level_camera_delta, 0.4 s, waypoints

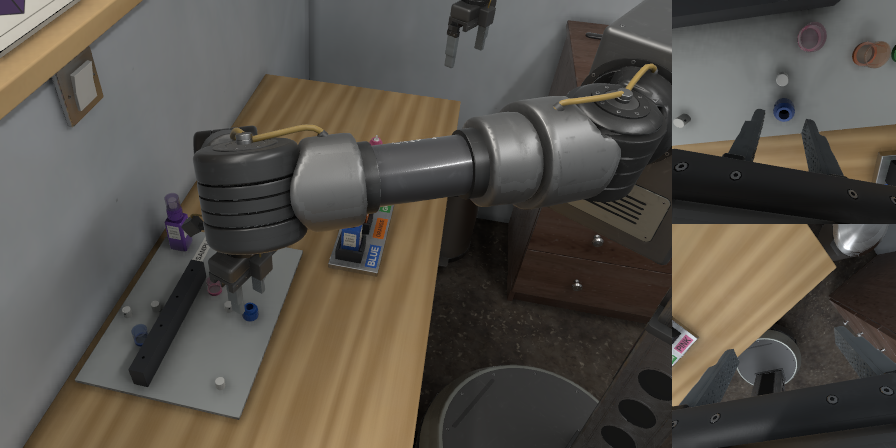R 308 611 1231, 0 100 0, 68 0 73, 110. L -126 754 630, 0 100 0, 54 0 84, 43. Base. Camera 815, 2 68 73, 100 -3 0

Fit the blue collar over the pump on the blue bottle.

R500500500 L499538500501497500500 B500500500
